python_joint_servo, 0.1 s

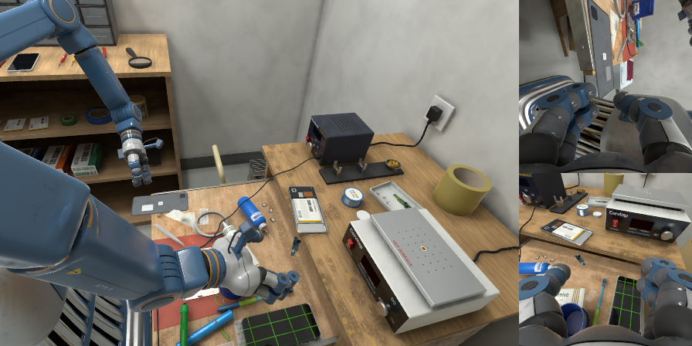R joints 15 45 -1 119 -23 -47 75, 587 -194 179, 88 22 -42, 24 -97 0, 85, tips 0 -55 116, 15 53 117, -16 53 117. L joints 64 60 18 105 23 49 18, 330 237 39, 12 -89 -43, -6 -44 89, 18, tips 0 21 116, 15 -20 117, -15 -20 117. Torso joints 123. Camera 450 -478 660, 25 71 -66, 96 -26 8
right.servo_j([0.254, 0.786, -0.012, 2.080, -0.408, -0.823, 1.311])
right.gripper.move(0.085)
right.move_thumb(0.000, -0.055, 0.116)
right.move_index(0.015, 0.053, 0.117)
right.move_middle(-0.016, 0.053, 0.117)
left.servo_j([1.117, 1.051, 0.306, 1.837, 0.396, 0.857, 0.317])
left.gripper.move(0.018)
left.move_thumb(0.000, 0.021, 0.116)
left.move_index(0.015, -0.020, 0.117)
left.move_middle(-0.015, -0.020, 0.117)
torso.move(0.123)

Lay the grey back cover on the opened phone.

right.servo_j([0.254, 0.786, -0.012, 2.079, -0.409, -0.823, 1.312])
right.gripper.move(0.086)
right.move_middle(-0.015, 0.053, 0.117)
left.servo_j([1.115, 1.184, 0.280, 1.677, 0.378, 1.044, 0.350])
left.gripper.move(0.019)
left.move_thumb(0.000, 0.021, 0.115)
left.move_middle(-0.016, -0.020, 0.117)
